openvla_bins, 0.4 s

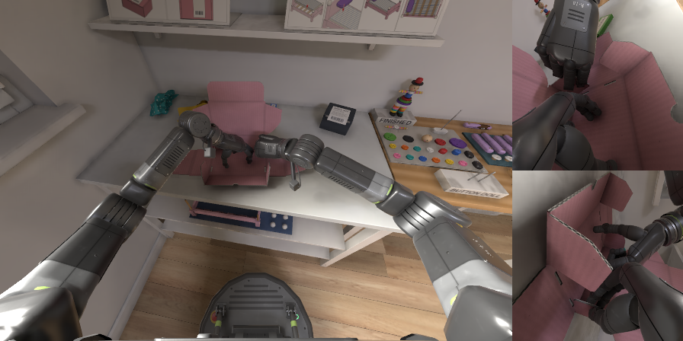R 36 -78 649, 4 -20 98, -100 -5 4, 0, tips 13 39 124, 24 51 124, 6 51 124, -10 42 56, -22 41 51. L -71 -31 655, 0 61 79, -94 27 -21, 69, tips 16 -6 124, 25 -90 125, 6 -90 124, -10 -41 65, -22 -39 58. Base. Head 0 46. Camera 516, 0 -61 -79

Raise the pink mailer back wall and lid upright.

128 133 129 132 127 128 0 128 128 128 128 128 128 128 129 129 128 129 127 128 128 128 128 128 128 128 128 128 198 128 128 128 128 128 128 128 128 128 128 128 128 128 128 128 128 128 128 128 128
